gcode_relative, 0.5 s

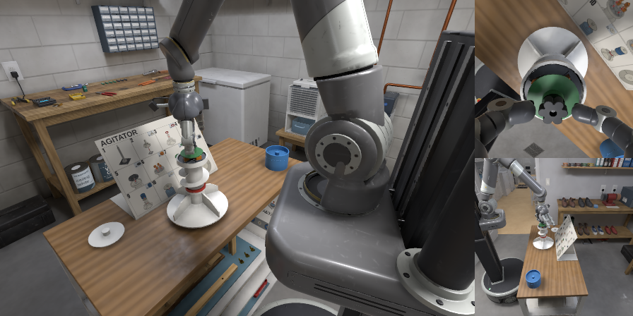R 485 -168 263, 0 -1 -100, 44 -90 1, 41, tips 0 -33 158, 30 125 157, 0 31 160, -30 124 158. Base. Camera 104 422 605, 31 -81 -49, -94 -35 -1

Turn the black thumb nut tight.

G91 G1 X1.0 Y0.3 Z0.1 A-0.1 B-0.1 C55.5 S40.7
